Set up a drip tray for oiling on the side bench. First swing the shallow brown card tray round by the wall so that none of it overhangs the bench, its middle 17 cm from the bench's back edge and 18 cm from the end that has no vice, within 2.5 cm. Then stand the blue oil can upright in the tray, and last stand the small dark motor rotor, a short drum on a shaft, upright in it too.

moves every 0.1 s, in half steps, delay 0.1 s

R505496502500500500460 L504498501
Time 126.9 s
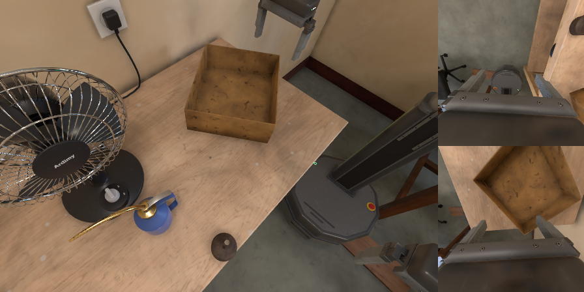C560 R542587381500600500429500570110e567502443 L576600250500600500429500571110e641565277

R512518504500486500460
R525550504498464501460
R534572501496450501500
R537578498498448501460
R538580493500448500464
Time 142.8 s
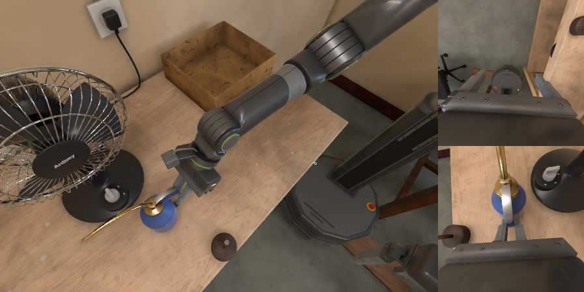C560 R481630293456582463436500576014e565571356 L576600249500600500429500571110e641565277

R507466502
R517444511
R539434533
R555438555
R560446570499502503500
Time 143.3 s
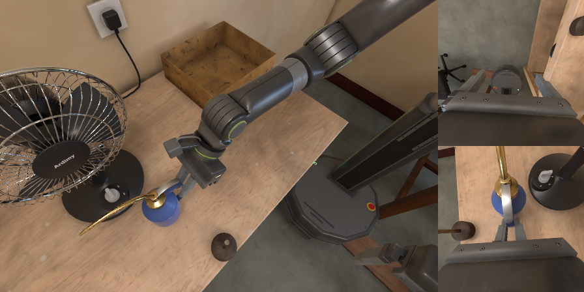C560 R485621297457582464436500577014e567575364 L575600249500600500429500571110e641565277

R557454580498504501500
R553458585498504501500
R551460586498506501500
R551460586499506503500
R551458586499506503500
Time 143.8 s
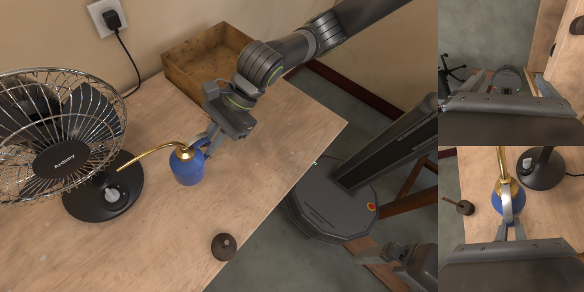C560 R501608321455582465439500580014e574581397 L576600250500600500429500571110e641565277

R552458588500506500500
R545460592500508500500
R536466598499516503500
R524474600499524503500
R511482598498530501500
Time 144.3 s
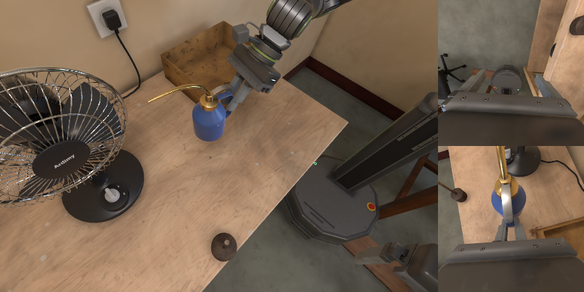C560 R511600344452582469446500584014e575571422 L576600250500600500429500571110e641565277

R499488596500534500500
R493494591501536502500
R490496586501538502500
R491494584499538503500
R491494585499536503500
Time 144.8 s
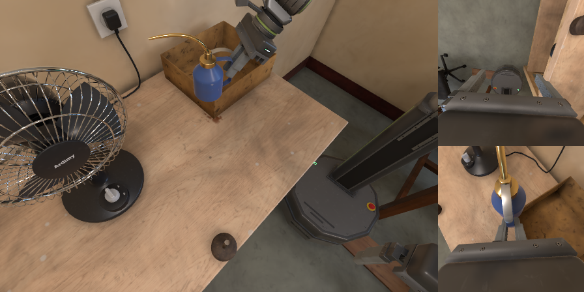C560 R510598370445582486476500597014e576551441 L576600250500600500429500571110e641565276

R492494587501536502500
R492498587501536502500
R493504585501536502500
R493524579501534502500
R496552567501530502500
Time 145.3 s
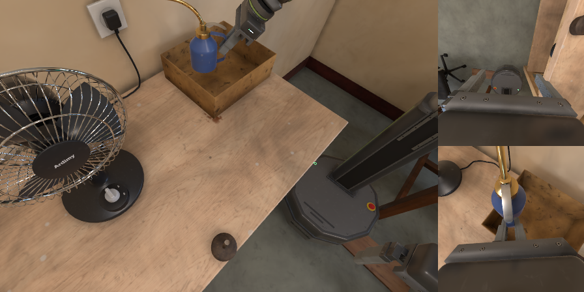C560 R507600395444582508514500599014e577533450 L576600250500600500429500571110e641565276

R499576547501520502500
R502590523501508502500
R506574504
R507534495501500502500
hold
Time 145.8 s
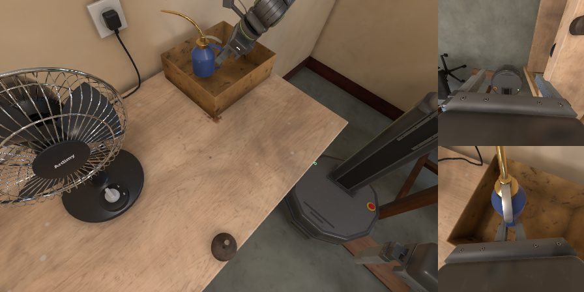C560 R506619404445582515526500597014e585553447 L576600250500600500429500571110e641565276

R504494499
hold
hold
hold
R503492501
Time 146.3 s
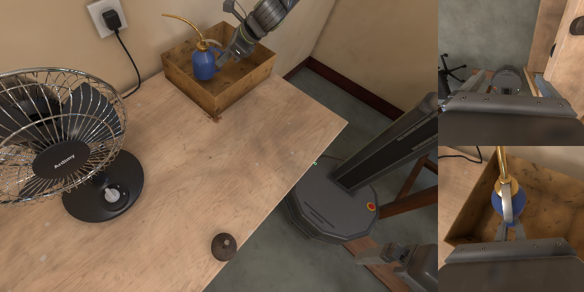C560 R506620404445582515526500597014e586555446 L576600250500600500429500571110e641565276

R503492501
hold
hold
R504514499
R504532499501500504500
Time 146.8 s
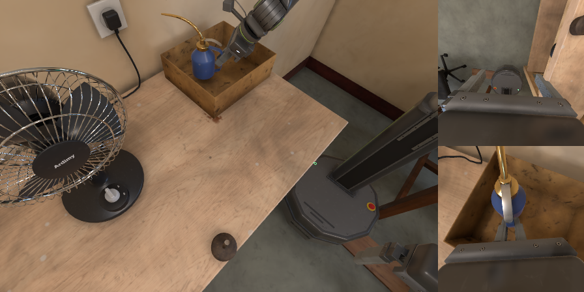C560 R506620404445582515526500597014e586554446 L576600250500600500429500571110e641565276

R504532499
R504524499
R504518499
R504512499
R504504499
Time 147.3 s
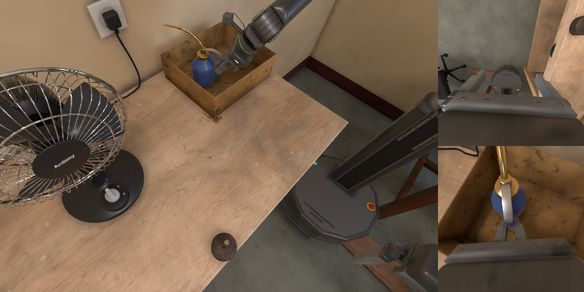C560 R506629404445582515526500597014e590564442 L576600250500600500429500571110e641565276

hold
hold
hold
R503498501499500498540
R503498501499500498540
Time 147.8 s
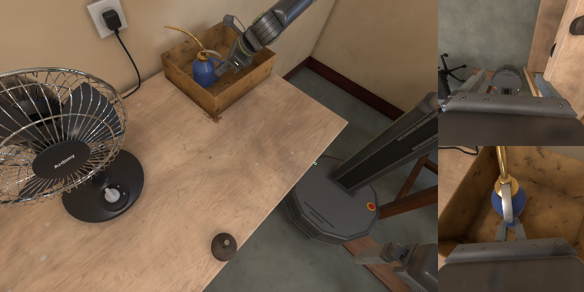C560 R506629404444582515526500597014e590564442 L576600250500600500429500571110e641565276

R504498501500500500540
R504498501500500500540
R503498501500500500540
R503498501500500500529
hold
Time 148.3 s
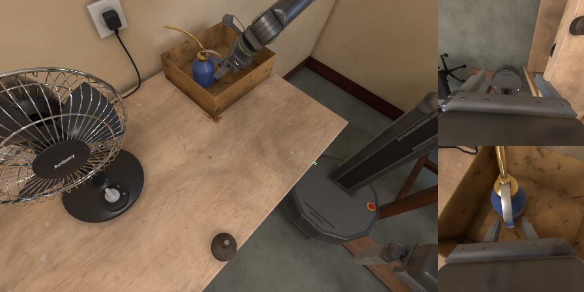C560 R506629404445582515526500597052e590564442 L576600250500600500429500571110e641565276

hold
R508490497
R516478497
R528460495
R539442491
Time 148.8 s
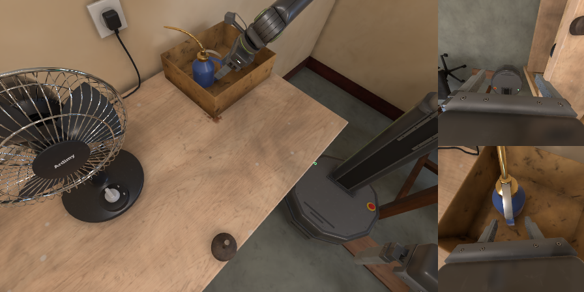C560 R508626403445582515526500597060e590562443 L576600250500600500429500571110e641565276

R543434472499496503500
R539434446500490506500
R526446417499486509500
R511466390495480510500
R502484379495478510500
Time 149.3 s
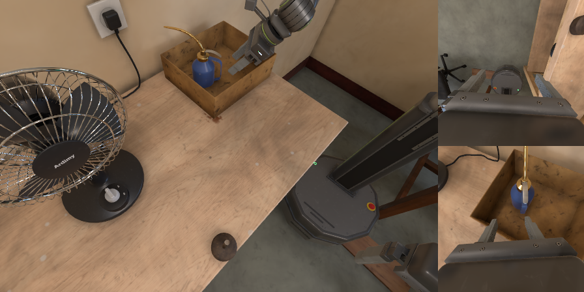C560 R516611389439579509518503598060e588556447 L576600250500600500429500571110e641565276

R500494377494480508500
R500498377494480508500
R500500377494480508500
R502500377496482506500
R502500377496482506500
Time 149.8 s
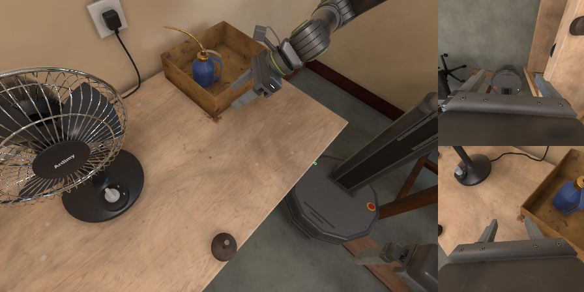C560 R516610355434574493498508600060e592583421 L576600250500600500429500571110e641565277

R504500378498482507500
R505500380500482506500
R507498379499482504500
R509498378499484504500
R509498380502484506500
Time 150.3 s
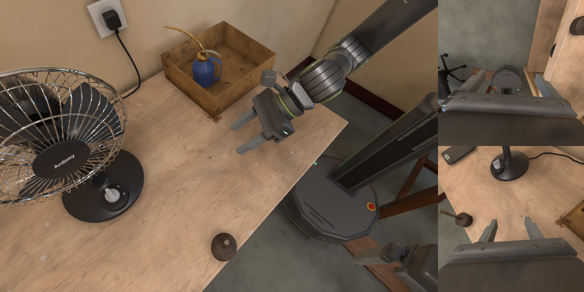C560 R516610321432571481481508598060e597595388 L576600249500600500429500571110e641565277

R509496380503482508500
R512496382502482506500
R514494381504482505500
R514494381505482507500
R516494380505482507500
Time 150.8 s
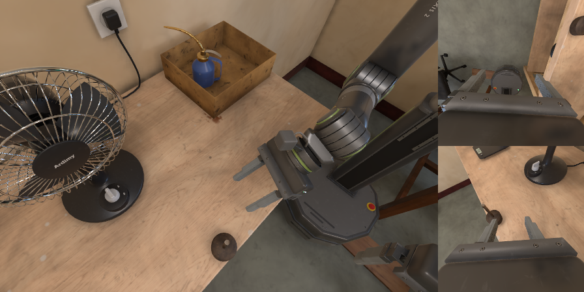C560 R519610287432568472465504594060e601594359 L576600250500600500429500571110e641565277

R515494410504486505500
R509494459
R504498494
hold
hold
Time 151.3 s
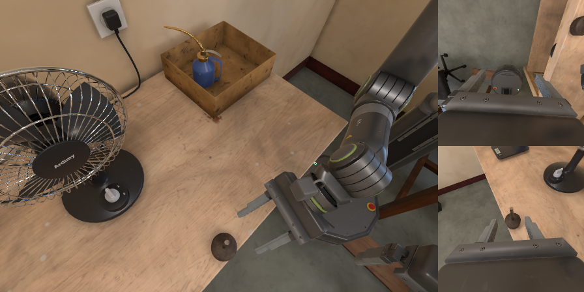C560 R521610272433567468458500591060e602590346 L576600249500600500429500571110e641565277

hold
hold
R502500499
hold
hold
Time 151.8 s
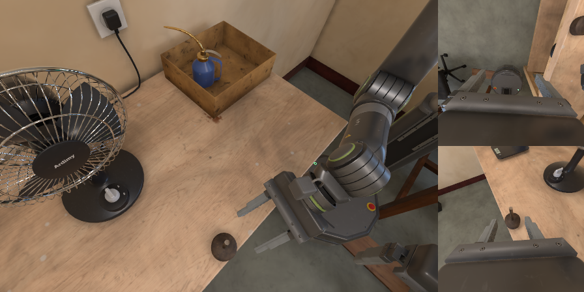C560 R520610272433567468458500591060e601590346 L576600249500600500429500571110e641565277

hold
R475526488500500500485
R447552476
R446552478
R461540484
R475526490
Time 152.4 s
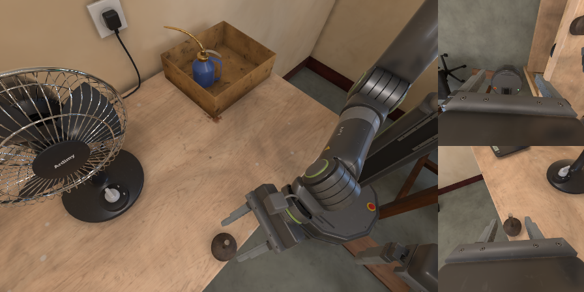C560 R512618268433567468458500591057e594586343 L576600249500600500429500571110e641565277

R487516494
R497506497
hold
hold
hold
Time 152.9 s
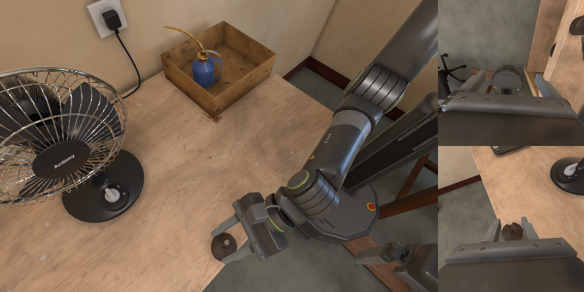C560 R507623266433567468457501591045e590583341 L576600250500600500429500571110e641565277

R503498501500500500460
R503498501500500500460
R503498501501500502460
hold
R504496501500500500500
R504496501500500500464
